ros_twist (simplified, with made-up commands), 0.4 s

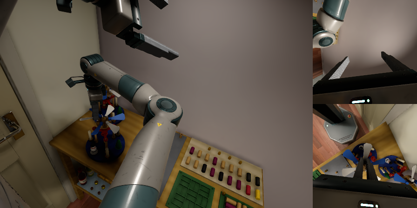R 481 251 1047, -6 3 -100, 49 87 0, 12. L 518 -38 1504, 87 -20 -44, 46 65 61, 128. Base. Camera 163 -259 1610, 66 40 -63, 60 -79 12

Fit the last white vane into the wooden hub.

right_twist: {linear: {x: 0.000, y: -0.005, z: -0.011}, angular: {x: 0.00, y: 0.00, z: -0.02}}
right_gripper: {position: 0.000}
left_twist: {linear: {x: 0.000, y: 0.000, z: 0.000}, angular: {x: 0.00, y: 0.00, z: 0.00}}
left_gripper: {position: 0.128}
cmd_vel: {linear: {x: 0.000, y: 0.000}, angular: {z: 0.000}}
